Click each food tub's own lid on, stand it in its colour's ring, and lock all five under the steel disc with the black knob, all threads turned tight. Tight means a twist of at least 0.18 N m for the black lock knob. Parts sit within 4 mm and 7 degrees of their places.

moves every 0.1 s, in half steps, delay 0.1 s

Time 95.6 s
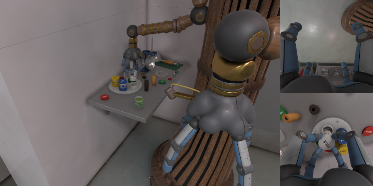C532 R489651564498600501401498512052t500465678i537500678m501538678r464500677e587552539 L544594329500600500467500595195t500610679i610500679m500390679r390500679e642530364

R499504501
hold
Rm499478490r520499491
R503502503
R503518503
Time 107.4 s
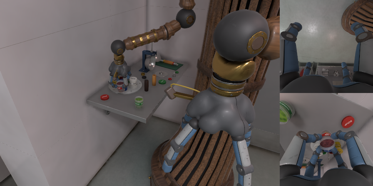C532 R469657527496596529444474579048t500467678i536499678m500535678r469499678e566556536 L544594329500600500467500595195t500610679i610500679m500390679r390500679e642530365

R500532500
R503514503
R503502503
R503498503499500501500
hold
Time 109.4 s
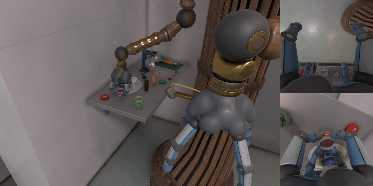C532 R469669527492598515444483581049t500466679i537499678m500535679r469499678e567556537 L544594330500600500467500595195t500610679i610500679m500390679r390500679e642530364

Rt500498500i502500500m500502500r497500500
R500496503t500497500i502500500m500503500r497500500
R500480503497500500500t500492500i509501500m500508500r489500500
R497460503496498499500t500492500i508501500r490501500
R482444504494496497500i505501500
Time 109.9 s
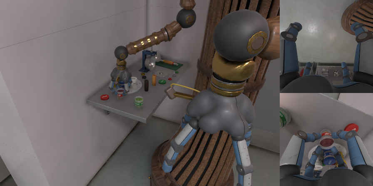C532 R469667527492599515444483581058t500461679i541499679m500539679r464499679e568555537 L544594330500600500467500595195t500610679i610500679m500390679r390500679e642530365

R460440503493496496500i500501500r496501500
R432460504491496494500
R411488505491496494500
R405518508490494493500
R415540507490494493500
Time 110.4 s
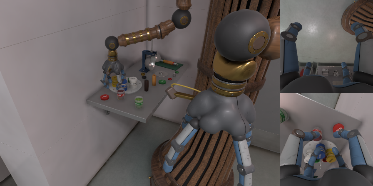C532 R458656528495600508440490580069t500455679i545500679m500544679r456500679e557556535 L544594329500600500467500594195t500610679i610500679m500390679r390500679e642530364

R441554506491496497500
R468556505493496499500
R489546503
R499530501497498500500
R503516503
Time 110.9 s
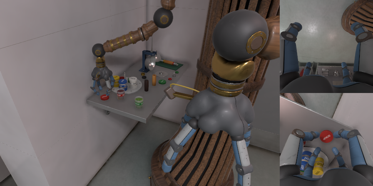C532 R440670528500600501436500577069t500455679i545500679m500545679r456500679e534554532 L544594330500600500467500595195t500610679i610500679m500390679r390500679e642530365

hold
R501500501
hold
R501502501t500498500i502500500m500502500r498500500
R500520500
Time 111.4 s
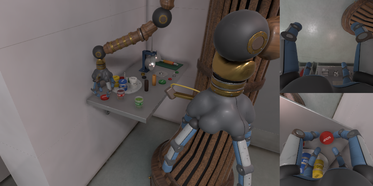C532 R441672528500600500436500577069t500455679i545500679m500545679r456500679e533554532 L544594329500600500467500595195t500610679i610500679m500390679r390500679e642530365

R500538500
R500534500
R499520501
R503512503
R503506503
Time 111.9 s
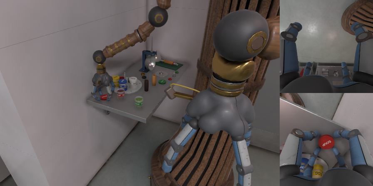C532 R440680528500600500436500577073t500454679i546500679m500546679r454500679e528552531 L544594329500600500467500595195t500610679i610500679m500390679r390500679e642530365

R503504503
hold
hold
R503502503t500503500i498500500m500498500r502500500
R503500503t500505500i496500500m500496500r504500500
hold
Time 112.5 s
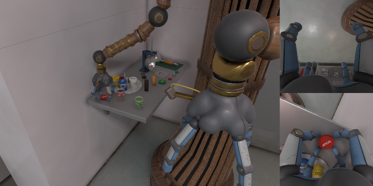C532 R440680528500600500436500577072t500454679i546500679m500546678r454500678e527552531 L544594329500600500467500595195t500610679i610500679m500390679r390500679e642530365

R503500503t500505500i496500500m500496500r504500500
Rt500505500i496500500m500496500r504500500
Rt500505500i496500500m500496500r504500500
Rt500505500i496500500m500496500r504500500
Rt500505500i496500500m500496500r504500500
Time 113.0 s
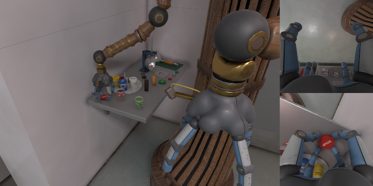C532 R441680528500600500436500577058t500462679i540500679m500540678r460500678e528552531 L544594329500600500467500595195t500610679i610500679m500390679r390500679e642530365

Rt500499500i496500500m500501500r504500500
Rt500501500i499500500m500499500r501500500
Rt500505498i494500498m500493498r505500498
R501500501t500510496i489500495m500487495r511500495
R503484503500498500500t500511495i485500494m500484494r514500494
R503462503500496500500
R507438501500488500500
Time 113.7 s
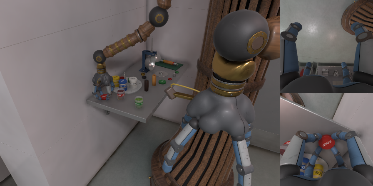C532 R441678528500600500435500576053t500465678i537500678m500538678r463500678e529553532 L544594329500600500467500595195t500610679i610500679m500390679r390500679e642530365

R517422500500482500500i487500495
R538420501500480500500
R558428501500478500500
R576448499500478500500
R588472499499478499500
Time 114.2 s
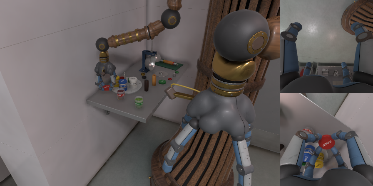C532 R448658528499600500424499565053t500465678i537500678m500538678r463500678e548556534 L544594329500600501467500595195t500610679i610500679m500390679r390500679e642530365

R582490499499480499500
R568502499500484500500
R544512501501490499500
R521518501500494497500
R509512503
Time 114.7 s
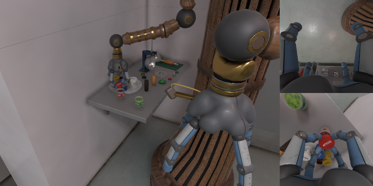C532 R468656527499600500414499552053t500465678i537500678m500538678r463500678e567556537 L544594330500600501467500594195t500610679i610500679m500390679r390500679e642530364

hold
hold
hold
hold
R501500501
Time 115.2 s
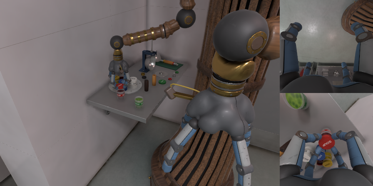C532 R468657527500600500414500551053t500465678i537500678m500538678r463500678e567556537 L544594330500600500467500595195t500610679i610500679m500390679r390500679e642530365

R503506497509500503500
R506518489521498507500
R508522486526498508500
R506518491517500505500
R503514500509500503500
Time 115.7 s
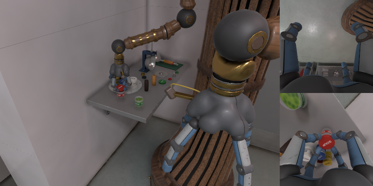C532 R469660525496599513413490549053t500465678i537500678m500538678r463500678e568555537 L544594330500600500467500595195t500610679i610500679m500390679r390500679e642530364

R500508503
R500504506
R500502508
R500500508497500500500
R500500508496500499500
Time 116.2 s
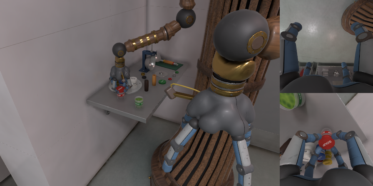C532 R469663526495598517414487549053t500465678i537500678m500538678r463500678e567556537 L544594330500600500467500595195t500610679i610500679m500390679r390500679e642530365

R500504508493500499500
R499508507489500497500
R499506507484500496500
R500504508480500495500
R500504508482500496500
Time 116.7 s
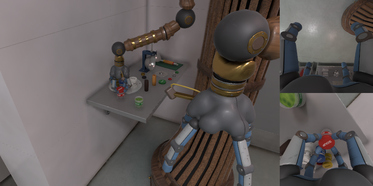C532 R469664527497600508413494550053t500465678i537500678m500538678r463500678e566556537 L544594329500600500467500595195t500610679i610500679m500390679r390500679e642530365

hold
hold
hold
R501480501
R501464501
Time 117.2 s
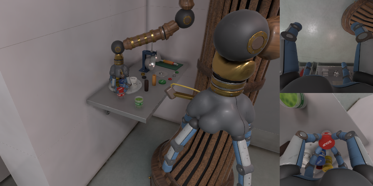C532 R469665528499600500413500550053t500465678i537500678m500538678r463500678e566556537 L544594330500600500467500595195t500610679i610500679m500390679r390500679e642530365

R501468501
R503480503
R501488501
R500492503
hold
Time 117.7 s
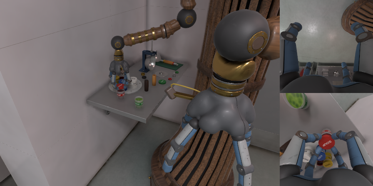C532 R469658527499600500413499550053t500465678i537500678m500538678r463500678e568555537 L544594330500600500467500595195t500610679i610500679m500390679r390500679e642530364

hold
hold
R503512494514500503500
R504522490528502505500
R503522491523502505500
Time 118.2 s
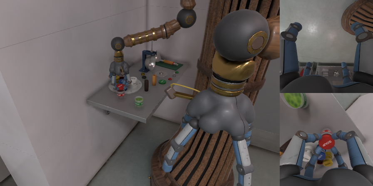C532 R469659527498600507413495550053t500465678i537500678m500538678r463500678e568555537 L544594330500600500467500595195t500610679i610500679m500390679r390500679e642530364

R501516496513500504500
R501510501
R501506504
R500504508
R500500511
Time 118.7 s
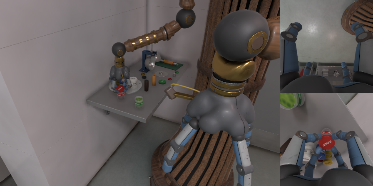C532 R469663526496599516414488549053t500465678i537500678m500538678r463500678e567556537 L544594330500600500467500595195t500610679i610500679m500390679r390500679e642530364

R500500508497500500500
R499502507496500499500
R499506507491500497500
R499506507486500497500
R499506507482500496500
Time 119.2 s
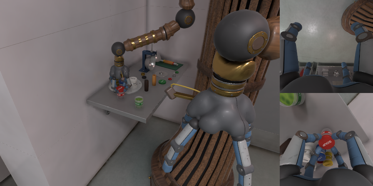C532 R469664528497599511414492550053t500465678i537500678m500538678r463500678e566556537 L544594329500600500467500595195t500610679i610500679m500390679r390500679e642530364

R499506507480500495500
R500504506486500497500
R501500504
hold
hold
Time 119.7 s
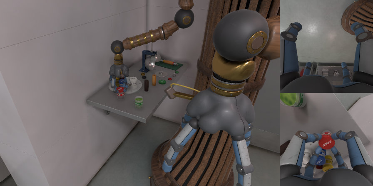C532 R468665528500600500414500550053t500465678i537500678m500538678r463500678e565556537 L544594330500600500467500595195t500610679i610500679m500390679r390500679e642530365

R501508501t500511496i484500493m501482492r516501494
R501516501t500513494i480500491m501478490r520501491
R501518501t500514494
R503522503
R503526503t500515494i480500492m500479492r520500492
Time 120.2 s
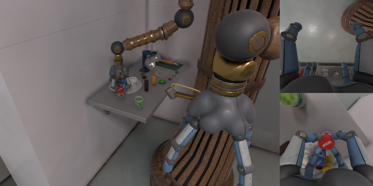C532 R468666528500600500414500550052t500465678i536500677m500537677r464500677e564556536 L544594329500600500467500595195t500610679i610500679m500390679r390500679e642530364

R504526501
R504524501
R504522501
R504510501
R504496501
R503488503
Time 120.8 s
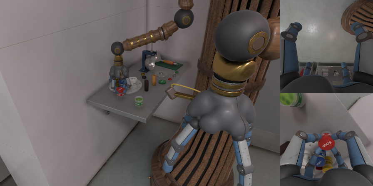C532 R468666528500600500414500550052t500465678i536500677m500537678r464500677e564556536 L544594330500600500467500595195t500610679i610500679m500390679r390500679e642530364

R503478503
R504464501
R504458501
R501460501
R500466503
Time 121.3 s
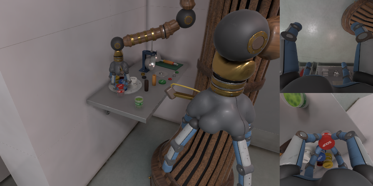C532 R469658528500600500414500550052t500465678i536500678m500538678r463500678e567556537 L544594329500600500467500595195t500610679i610500679m500390679r390500679e642530364

R499476501
R500486503
hold
hold
hold
R500480503500496500500
